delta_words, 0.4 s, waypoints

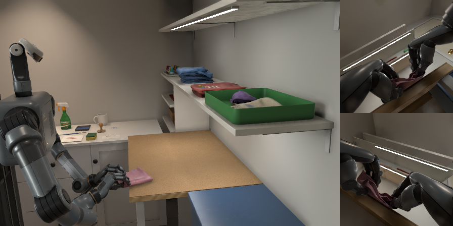R -227 608 1308, 79 31 53, 26 -95 16, 0, tips 17 37 125, 24 52 125, 6 53 126, -13 48 121. L -256 620 1385, 96 25 -9, -25 97 4, 14, tips 17 -32 123, 25 -63 124, 6 -62 124, -14 -58 121. Base. Camera 1463, -1 22 98, 100 4 0

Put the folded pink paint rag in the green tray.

R right 0t505535483i498478490m500488494r500500500 L left 1 up 3 tipleft 1 open 2t500501500i500499500m500499500r500500500
